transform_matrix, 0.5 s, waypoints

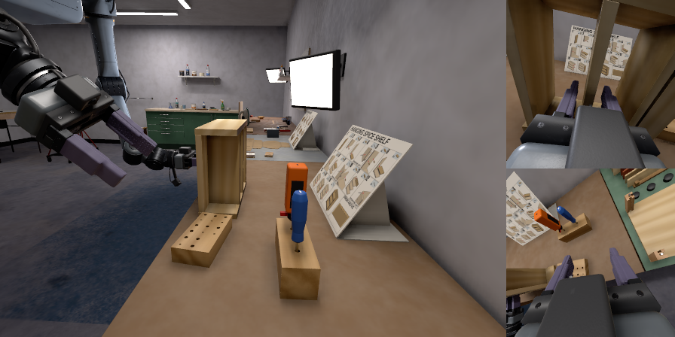R 511 -294 1137, 69 22 -69, 1 -96 -30, 70. L 433 239 997, 99 13 1, 13 -99 0, 45. Base. Camera 744 -598 1227, -17 94 -28, 98 19 2
right matrix: 0.728 0.008 0.686 0.511 -0.197 -0.955 0.221 -0.294 0.657 -0.296 -0.694 1.137; gripper: 0.070
left matrix: -0.007 0.126 0.992 0.433 -0.001 -0.992 0.126 0.239 1.000 -0.001 0.007 0.997; gripper: 0.045
base: 0.000 0.000 0.000

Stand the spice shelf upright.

right matrix: 0.728 0.008 0.686 0.511 -0.197 -0.955 0.221 -0.295 0.657 -0.296 -0.694 1.138
left matrix: -0.005 0.126 0.992 0.495 0.000 -0.992 0.126 0.247 1.000 0.001 0.005 0.998
